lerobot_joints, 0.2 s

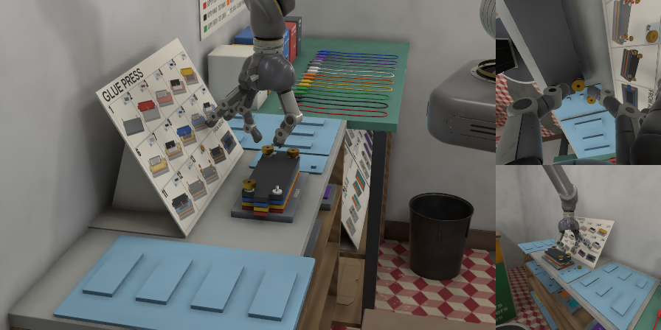R joints -30 34 -29 119 20 38 -28, 522 45 102, 1 0 -100, 100 -3 1, 29, tips 0 -27 175, 30 124 157, 0 25 178, -30 123 159. Torso joints 853. Base. Camera -162 1225 616, 49 -78 -39, -85 -52 -1
{"j1.pos": -30.0, "j2.pos": 34.4, "j3.pos": -28.5, "j4.pos": 119.2, "j5.pos": 19.9, "j6.pos": 38.4, "j7.pos": -28.0, "grip.pos": 19, "thumb_x.pos": 0.0, "thumb_y.pos": -27.3, "thumb_z.pos": 175.5, "index_x.pos": 30.3, "index_y.pos": 124.3, "index_z.pos": 156.9, "middle_x.pos": 0.0, "middle_y.pos": 25.2, "middle_z.pos": 177.7, "ring_x.pos": -30.3, "ring_y.pos": 122.5, "ring_z.pos": 159.0, "t1.pos": 853.0, "forward.pos": 0.0, "left.pos": 0.0, "turn_left.pos": 0.0}

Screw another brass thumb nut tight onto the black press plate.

{"j1.pos": -23.5, "j2.pos": 33.3, "j3.pos": -20.9, "j4.pos": 119.0, "j5.pos": 13.2, "j6.pos": 36.2, "j7.pos": -47.4, "grip.pos": 19, "thumb_x.pos": 0.0, "thumb_y.pos": -26.6, "thumb_z.pos": 175.4, "index_x.pos": 30.3, "index_y.pos": 124.4, "index_z.pos": 156.8, "middle_x.pos": 0.0, "middle_y.pos": 25.5, "middle_z.pos": 177.8, "ring_x.pos": -30.3, "ring_y.pos": 126.0, "ring_z.pos": 155.6, "t1.pos": 853.0, "forward.pos": 0.0, "left.pos": 0.0, "turn_left.pos": 0.0}
